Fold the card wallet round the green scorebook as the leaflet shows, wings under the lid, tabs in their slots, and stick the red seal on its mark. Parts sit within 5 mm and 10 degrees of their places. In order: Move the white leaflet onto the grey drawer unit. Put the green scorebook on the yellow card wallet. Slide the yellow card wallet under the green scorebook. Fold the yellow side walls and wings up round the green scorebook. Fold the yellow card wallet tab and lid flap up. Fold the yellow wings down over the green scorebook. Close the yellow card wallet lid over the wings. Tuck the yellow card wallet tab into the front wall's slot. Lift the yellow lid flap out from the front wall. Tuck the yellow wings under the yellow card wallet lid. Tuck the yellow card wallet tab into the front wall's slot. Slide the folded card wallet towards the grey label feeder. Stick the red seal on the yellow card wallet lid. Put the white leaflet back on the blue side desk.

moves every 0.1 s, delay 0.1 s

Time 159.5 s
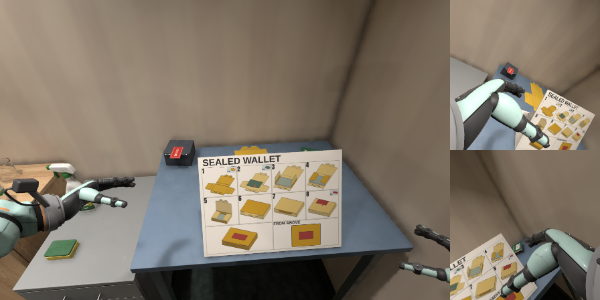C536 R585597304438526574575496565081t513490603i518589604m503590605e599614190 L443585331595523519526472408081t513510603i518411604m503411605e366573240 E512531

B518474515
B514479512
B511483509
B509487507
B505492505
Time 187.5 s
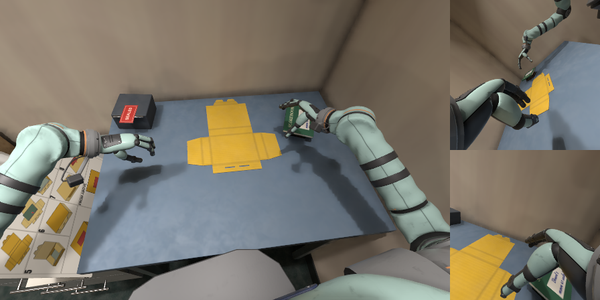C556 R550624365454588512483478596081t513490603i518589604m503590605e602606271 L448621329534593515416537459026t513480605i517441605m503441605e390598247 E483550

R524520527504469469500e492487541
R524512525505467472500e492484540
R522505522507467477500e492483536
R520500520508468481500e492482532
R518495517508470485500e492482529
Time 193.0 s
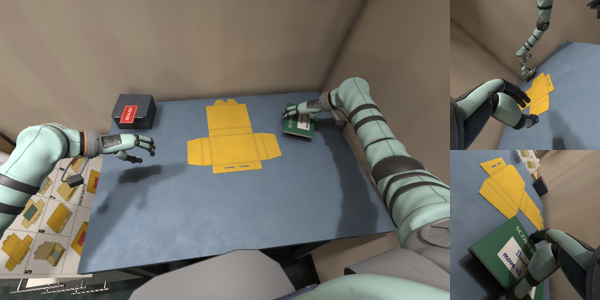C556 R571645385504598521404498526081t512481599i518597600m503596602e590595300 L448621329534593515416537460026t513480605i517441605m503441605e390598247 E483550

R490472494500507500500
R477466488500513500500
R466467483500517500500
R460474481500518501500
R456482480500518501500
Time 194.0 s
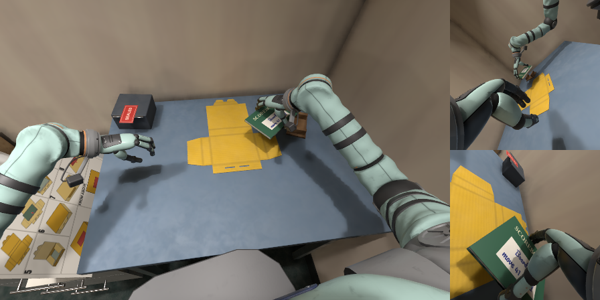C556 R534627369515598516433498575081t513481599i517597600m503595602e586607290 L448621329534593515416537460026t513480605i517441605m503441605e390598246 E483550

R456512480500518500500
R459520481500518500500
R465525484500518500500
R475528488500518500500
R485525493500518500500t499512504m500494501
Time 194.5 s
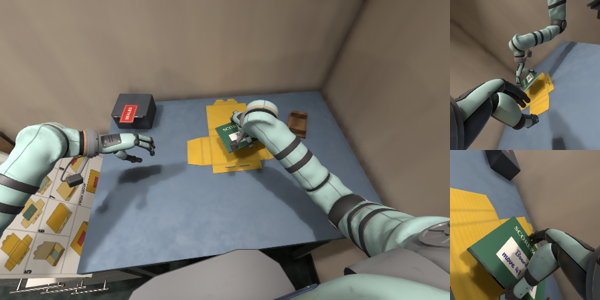C556 R513638359519598510463498593081t513482599i518597600m503596602e565617285 L448621329534593515416537460026t513480605i517441605m503441605e390598246 E483550

R493520496500518500500
R498513498501514500500
R501505499501507500500
R501500499500502500500
hold
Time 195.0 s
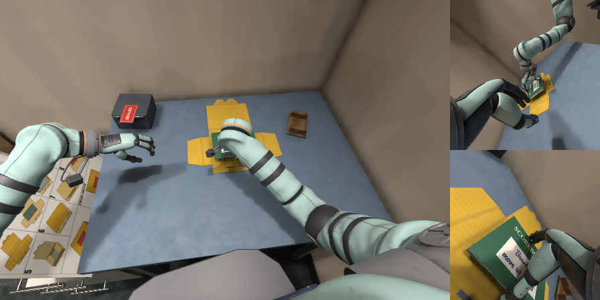C556 R510646358520598505487497599081t512482599i518597600m503596602e557619282 L448621329534593515416537460026t513480605i517441605m503441605e390598246 E483550

hold
hold
hold
R502499500
hold
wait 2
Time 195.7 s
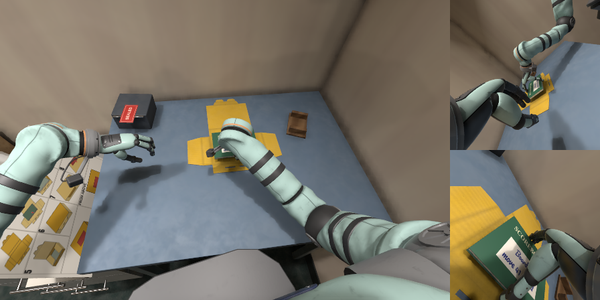C556 R510646358520598505487497599081t512482599i518597600m503596602e557619282 L448621329534593515416537460026t513480605i517441605m503441605e390598246 E483550

R501503500
R501509500
R501510499
R501509499499499500500
R500504499
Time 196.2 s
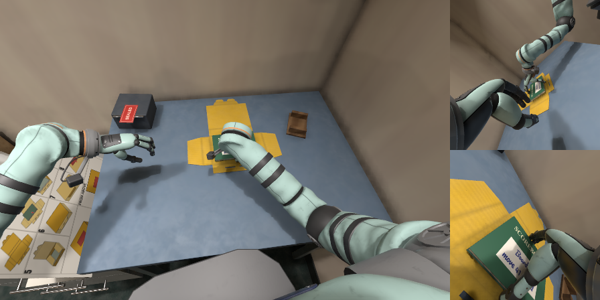C556 R510651358520598505486498599081t512482599i518597600m503596602e558619282 L448621329534593515416537460026t513480605i517441605m503441605e390598246 E483550

R500500499
Rt501512504m501493502
hold
Rt500509503i499491503m500495501
Rt500503501i500497501m500498500
Rt499500500i500501500m500501500
R501499500t499498499i500501499m500501499
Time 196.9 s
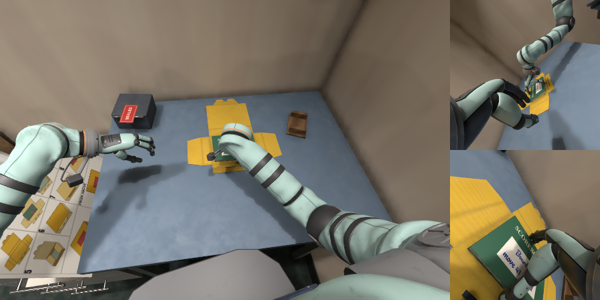C556 R510651358520598504486498599081t513482599i518599599m503597602e558619282 L448621329534593515416537460026t513480605i517441605m503441605e390598247 E483550

Rt500497498i500501499m500502498
Rt501497499i500501499m500502498
Rt499495497i500506496m500506496
Rt499494496i500507495m500508495
Rt498496497i500505496
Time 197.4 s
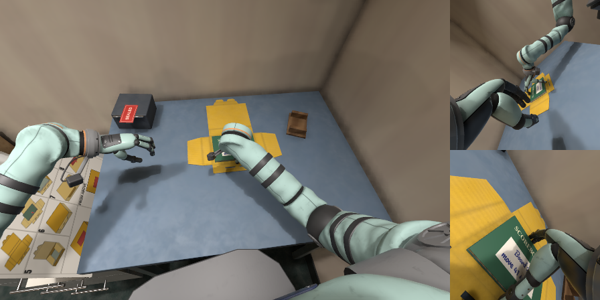C556 R510651358520598504486498599081t512475596i518604595m503603597e558619282 L448621329534593515416537460026t513480605i517441605m503441605e390598247 E483550

Rt501498497i500502498
hold
hold
R501499499
R501504499
R502507499
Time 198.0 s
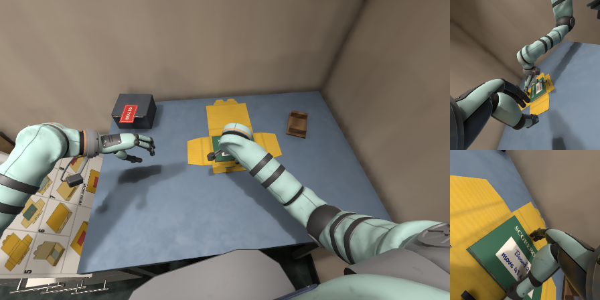C556 R510652358520598504486499599081t513473592i518606593m503607595e559619282 L448621329534593515416537460026t513480605i517441605m503441605e390598247 E483550

R502505499
R501502498t500500501
R499502496m500499500
R497502492i500499501
R493502486500498500500
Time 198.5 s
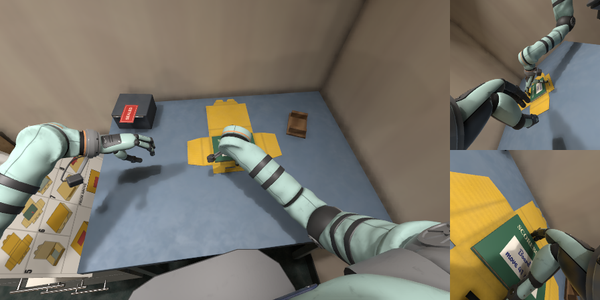C556 R510653357521598504486499599081t510472593i517607593m503607594e558620281 L448621329534593515416537459026t513480605i517441605m503441605e390598247 E483550

R488501481500497500500t503501501i500498501e499503492
R486501478500497500500m501498500e498503491
R485502477t504501501i501498501e500502493
R485502478500498500500t504501501e502501497
R487502480500497500500t505502501e501502496
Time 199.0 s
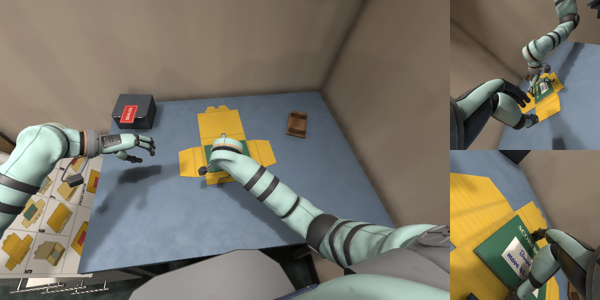C556 R502654347521598505481499598081t511472593i517606593m503606594e558621278 L448621329534593515416537460026t513480605i517441605m503441605e390598247 E483550

R491502485t505502501i502498501m500500501e501501497
R494502489e502500500
R497502494t503502502i501498501m500501500
Rt502505503i500496502m500499500
Rt502508505i500494504m500498501
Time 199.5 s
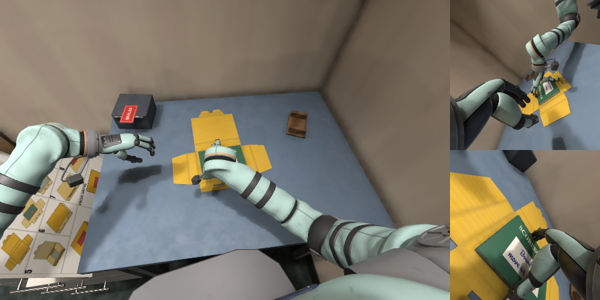C556 R499653342520598505480499598081t510473593i517606593m503606594e558621277 L448621329534593515416537460026t513480605i517441605m503441605e390598247 E483550

hold
R500501498
R501498498i501495503
R501493499t503505503i501496502
R500487499t502502502i501499501
R501479499t501499499i500501499e501497506
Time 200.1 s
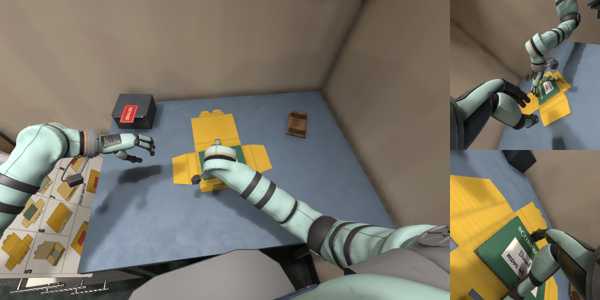C556 R499651342520598505480499598081t512478596i518601596m503605595e557621277 L448621329534593515416537459026t513480605i517441605m503441605e390598247 E483550

R507470501t500494497i500504498m500501500e505495511
R511465503t500495497e503496508
R508477502e500499504
Ri500501499e499500501
hold
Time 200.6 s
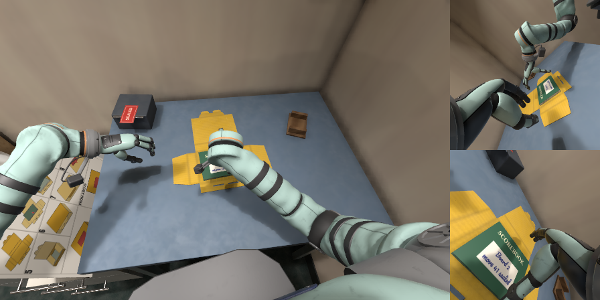C556 R502639343520598506480499598081t513473594i518605594m503606595e558620280 L448621329534593515416537460026t513480605i517441605m503441605e390598247 E483550

R501498499
R506489500
R512476502
R512478502
R506490501
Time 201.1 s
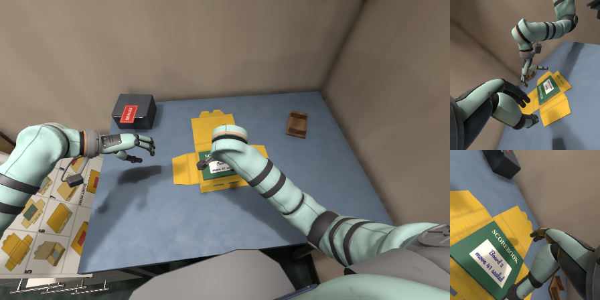C556 R505633344520598506480499598081t513473593i518606593m503606595e557620280 L448621329534593515416537460026t513480605i517441605m503441605e390598247 E483550

hold
hold
R502493499500492502500 L502500500
R505487499501485505500 L503501500
R512484500501483506500e533493509 L504502500
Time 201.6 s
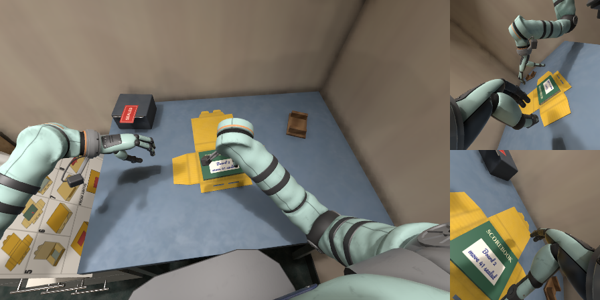C556 R507630344518598507472498596081t513473593i518606593m503606595e562620281 L448622329534593515416537460026t513480605i517441605m503441605e391598247 E483550

R518484502501483506500e538490508 L505504501500500501500
R522486503500483506500e540488504 L505504502
R524489503500483506500e542486501 L505503502
R525492502501483505500 L505504501
R526494503501483505500 L504504501
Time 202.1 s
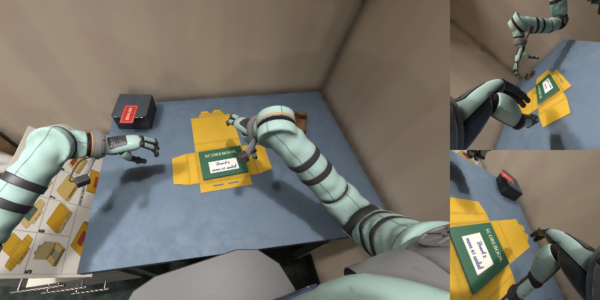C556 R516623345504599512443492582081t513473593i518606593m503606595e584613282 L450624330533593515416537460026t513480605i517441605m503441605e392600248 E483550

R526496503501483506500 L504504501500500501500
R526498503501483506500 L505504501
R526500503500484506500 L505504501
R525501504500484506500 L504504501
R525503504501483505500 L503504501
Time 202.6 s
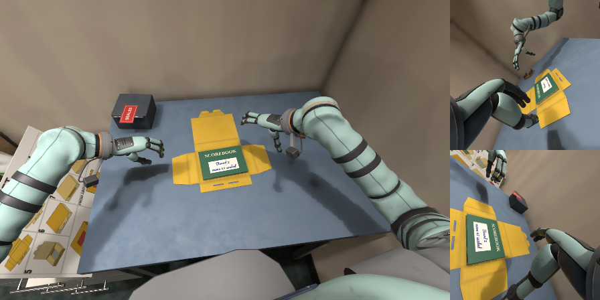C556 R530623347489599512421484559081t513473593i518606593m503606595e601604277 L453628331532593515416536459026t513480605i517441605m503441605e394601249 E483550

R525505503501483505500e512492495 L503504501500500501500
R524508503501483505500 L504504501
R521510503501483505500 L504504501
R517511502501483505500 L503503501
R511511501501483506500 L503502501
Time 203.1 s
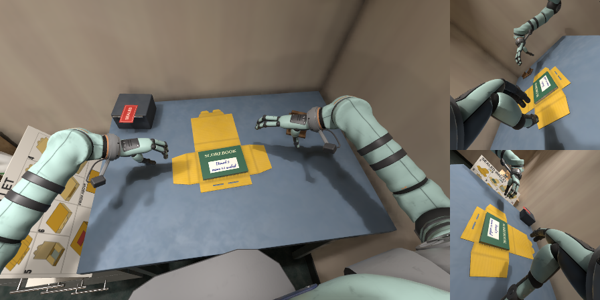C556 R542627349475597509408474530081t513473593i518606593m503606595e605601276 L455630332532594515416535459026t513480605i517441605m503441605e396602250 E483550

R506510500501483506500 L502501500
R502507500501485504500 L501501500500500501500
R500503500500491502500
R500499499500497501500
hold
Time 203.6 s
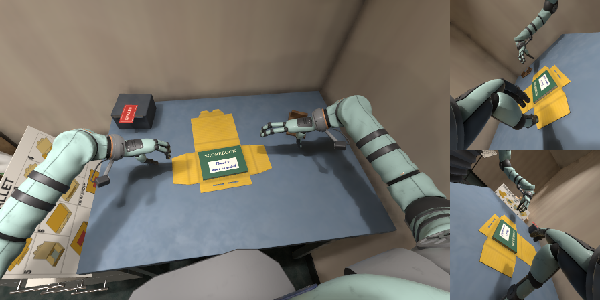C556 R545632350466594502406466507081t513473593i518606593m503606595e602601280 L456632333531594515415534459026t513480605i517441605m503441605e397602251 E483550

L500498498
hold
hold
R498499499 L499499499
hold
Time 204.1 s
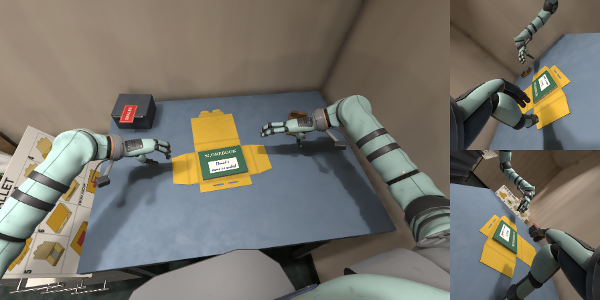C556 R544632350466594503406466507081t513473593i518606593m503606595e602601280 L456632333531594515415534459026t513480605i517441605m503441605e397602251 E483550

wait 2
Lt503499500i500496501m500499500
Lt524487497i501481500m500489503
Lt540471487i503459492m500465502
Lt539456473i504452482m500450494
Lt517450464i504460477m501446479
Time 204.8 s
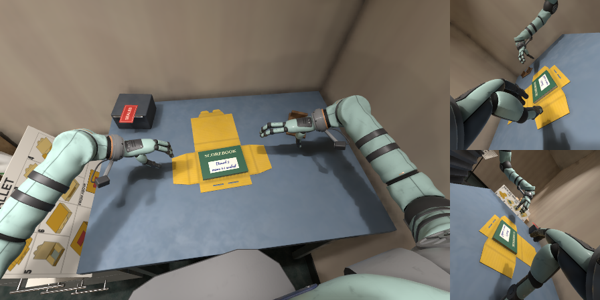C556 R544632350466594503406466507081t513473593i518606593m503606595e602601280 L455632333531594515415534459035t545462599i519412603m503418609e397602251 E483550

Lt494457467i502478483
Lt491476481i501489491m500483486
Lt494493495i499499500m500496496
Lt498506506i495516514m499517512
Lt494518511i492543525m499558516
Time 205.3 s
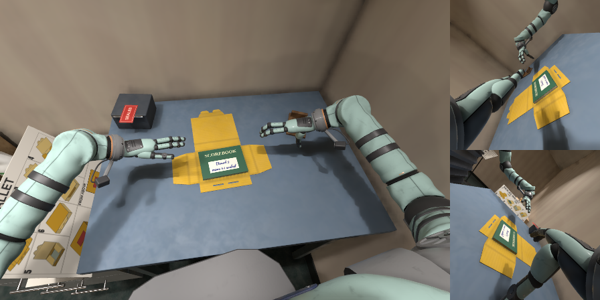C556 R544632350466594503406466507081t513473593i518606593m503606595e602601280 L455632333531594515415534459025t551415563i521382584m504374589e397602251 E483550

Lt485529510i494567519m501582489
Lt474536501i497561508m502567464
Lt476530495m503532463
Lt482521495
Lt490510498i500502499m500502493
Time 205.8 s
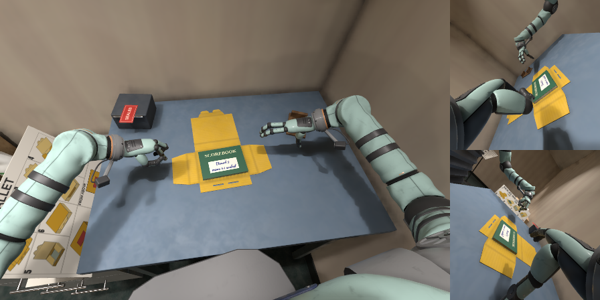C556 R544632350466594503406466507081t513473593i518606593m503606595e602601280 L455632333531594515415534459000t525456571i514456606m505463569e397602251 E483550

Lt496504498i500501500m500500495
Rt504502501i500501500m500501500 Lt498502498i500502499
Rt528520507i501505497m501504499 Li500503499
Rt550547501i503508494m501510498
Rt550572485i504508494m500516495 Li500502500
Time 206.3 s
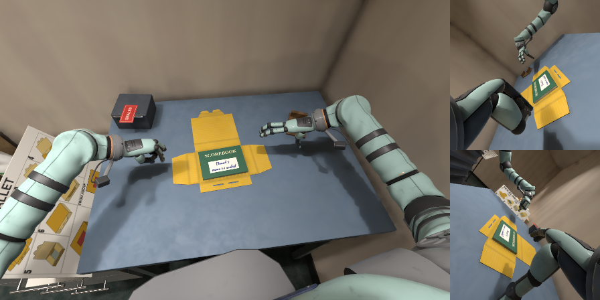C556 R544632350466594503406466507081t530483598i518609592m503608595e602601280 L455632333531594515415534459000t518463568i514460604m505463562e397602251 E483550

Rt523583468i503508493m500518492
Rt490571467i502506494 Li500500501
Rt480544477i501505495m500505496
Rt485518491i500500501m500499500
Rt492498504i495482516m500482513 Li500500501
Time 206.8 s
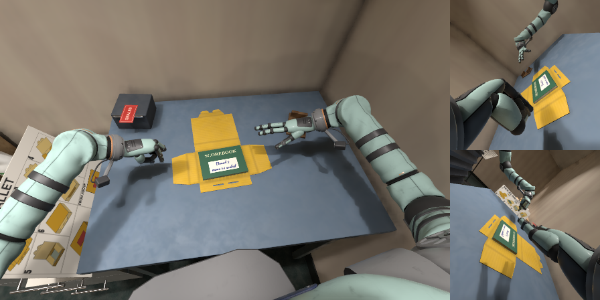C556 R544632350466594503406466507030t557582563i522620582m503628586e602601280 L455632333531594515415534459000t518463568i515460604m505463562e397602251 E483550

Rt491483512i492454525m500439517
Rt482471512i493432519m501416488
Rt473464502i498441506m502432463
Rt475470495i501463497m502469461 Li500499500
Rt484481494i501486497
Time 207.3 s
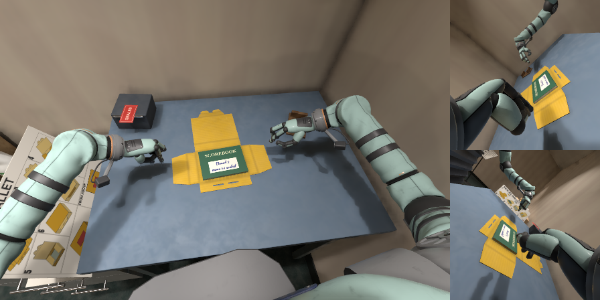C556 R544632350466594503406466507000t531552573i514549607m505539574e602601280 L455632333531594515415534459000t518463568i515461604m505463562e397602251 E483550

Ri500496499
Rt496495498i500497499m500500498 Li500499500
R499502499t497497499i500496499 L499503499i500499500
R499510500500500499500 L499510500i500499500
R499519501 L499519501500499501500i500499500
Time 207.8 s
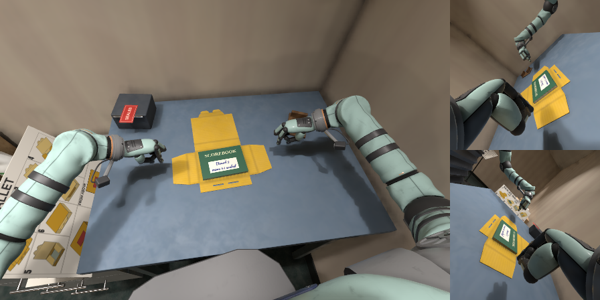C556 R544633350466594503406466507000t518537568i515539604m505537563e601602281 L455633333531594515415534459000t518463568i515463604m505463562e398603251 E483550

R499527501500500499500i500501501 L499527502i499500500
R499529501500500498500 L500529502499500501500
R498525501 L500526501i500499501
R498519500500500498500 L501520500500500501500i500498501
R498513499 L501513500500500502500i500497501
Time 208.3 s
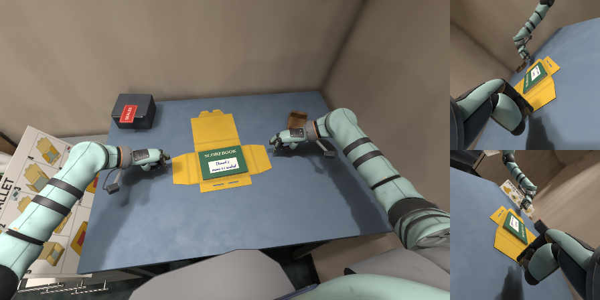C556 R544648351468595502406468507000t518537568i515539604m505537563e595606281 L455648334530595514415532459000t518463568i515462604m505463562e404607251 E483550

R498507499 L500506500
L500501499
hold
L500499499
Li499498501
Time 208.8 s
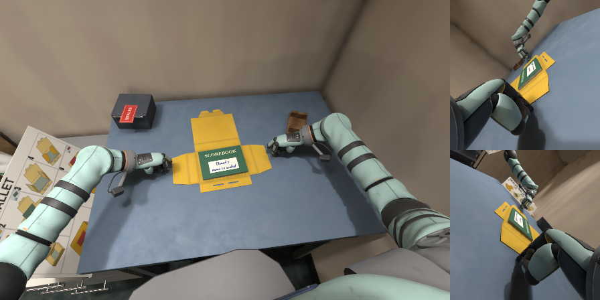C556 R543651351469595502405469507000t518537568i515539604m505537563e594607281 L456651334528595513414531459000t518463568i515461604m505463562e404607251 E483550

R498498498i499502501 L502499500
R494498497 L505499501
R491499497 L508499501
R491499498 L508499501
R493499498 L506499500
hold
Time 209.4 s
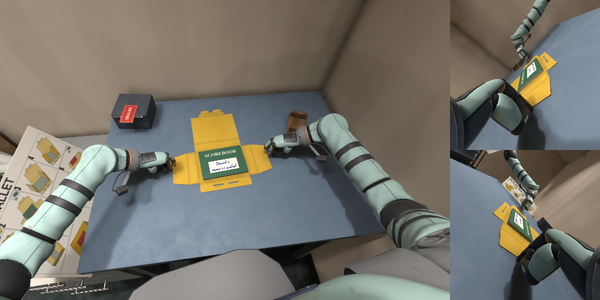C556 R540651350469595502405469507000t518537568i515537603m505537563e594608281 L459651335528595513414531459000t518463568i515463604m505463562e406608253 E483550

Ri499505502 Li499495502
Ri499506502 L501499499i498494502
Ri499507503 Li498493502
R498498499500500503500i499506502 L501498499502499497500
R496496500501500509500i498509503 L503496499504499491500i498491503
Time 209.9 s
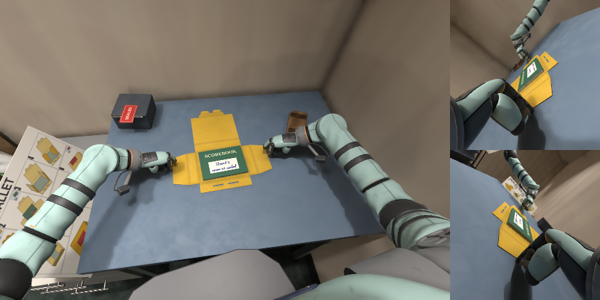C556 R540651350467595502406467507000t518536568i515535602m505537563e593608281 L459651335529595515415533459000t518464568i515464603m505463562e406608252 E483550

R496493500501500514500 L503494499506500487500
R497493499501500515500i498511504 L503494499507500486500
R499492499501500511500i500499500 L501492499506500490500i500501500
R497490499501500505500 L502490499503500495500
R495489498500500500500 L504489500500500500500i501503499
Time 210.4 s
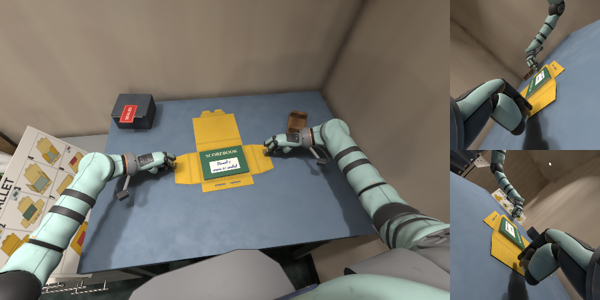C556 R537647351449586504414449506000t518537568i514542605m505537563e591610280 L461647336546586523423552463000t518463568i514458605m505463562e409612248 E483550

R494488498500500496500 L505489500498500504500
R493488498500500494500i500499500 L506488501497500505500i500501500
R492488498499500493500 L507488501497500506500
R493491498500500495500 L506491500498500505500
R497495498500500498500 L503495499
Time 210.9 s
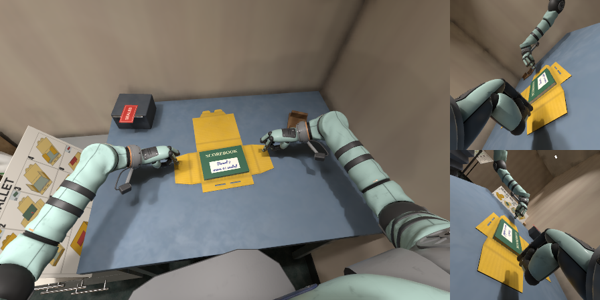C556 R534642350458591503410458507000t518537568i514540605m505537563e593608280 L464642336538590519419543460000t518463568i514460605m505463562e407609252 E483550

hold
R500498499
hold
R507501500500500498500 L495501498499500501500
R520505500500500496500 L487505496498500504500
R525510500500500494500 L483510495497501506500
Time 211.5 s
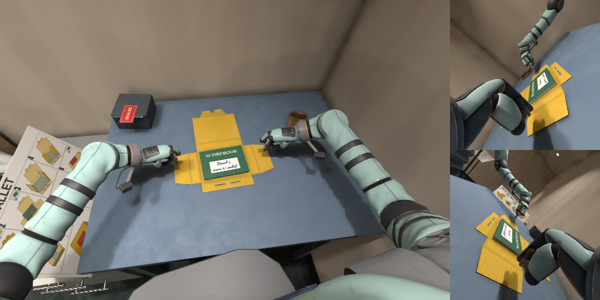C556 R537643350460592503409460507000t518537568i515540604m505537563e595607280 L463643336537591518418541460000t518463568i514460605m505463562e405608251 E483550

R519514501500500492500 L484513496496501507500
R511515501499500492500 L489514498497500506500
R504512500 L495513498
R498507499 L501508498
R495502498 L504502500
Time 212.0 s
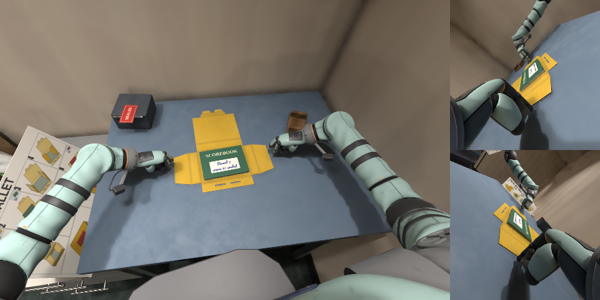C556 R544650351469595501405469507000t518537568i515540604m505537563e595606281 L457650335528595513414531459000t518463568i514460605m505463562e405607252 E483550

R493499498 L507499500
R492499497 L508499500
R493498498 L506499501
L503499500
Ri500503501
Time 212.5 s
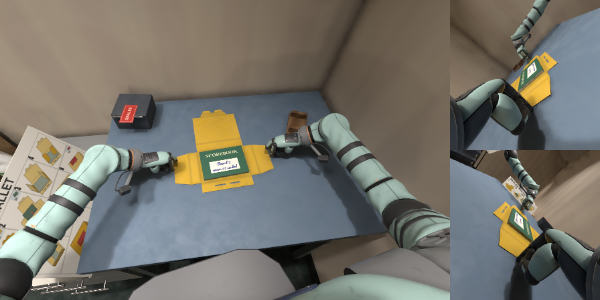C556 R541651350470595502405470507000t518537568i515536603m505537563e594607281 L460651335528595513414531459000t518463568i515464603m505463562e406608253 E483550

R498499498 Li499495502
hold
R498498499501501504500 L501499499502500496500i499494502
R498499500501501512500i499505502 L501499500505500490500i499493502
R499498500502500517500 L500498499507500485500
R499497499502500519500i498508503 L500498499508500483500i499493502
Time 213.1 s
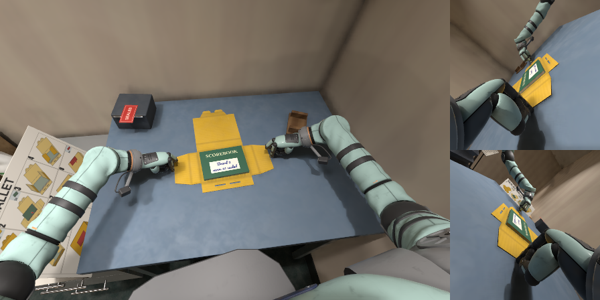C556 R541651351459591503409459507000t518536568i516533602m505537563e592609280 L460651336537591518418541461000t518464568i515465603m505463562e409610251 E483550

R499497499501500516500 L501497499508500485500
R498496499501500511500 L501496499506500490500i498491503
R496495498501500507500i497512504 L503494499503499494500
R495494498i497513505 L504494499i498490503
R494492498i497515505 L505493500i498488504
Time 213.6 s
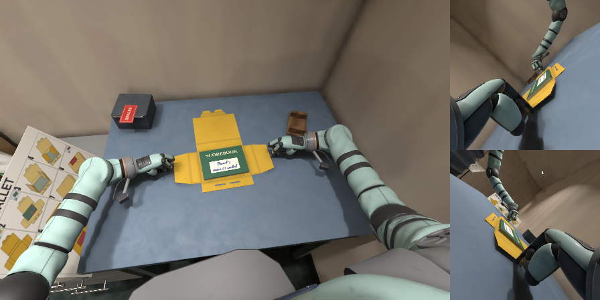C556 R541649350441580505420440506000t518536568i516532601m505537563e590611280 L461649336554580526428560465000t517464568i516467602m505463562e412613248 E483550

R493491498 L506491500i498486505
R492490498499500498500i496518506 L508489500499501501500i497485505
R490489498499500494500i496519507 L510489501497500505500i497484505
R489489497499500490500i496522507 L511489501495500510500i497482506
R487489497499500486500i495524508 L512489501494501513500i497480506
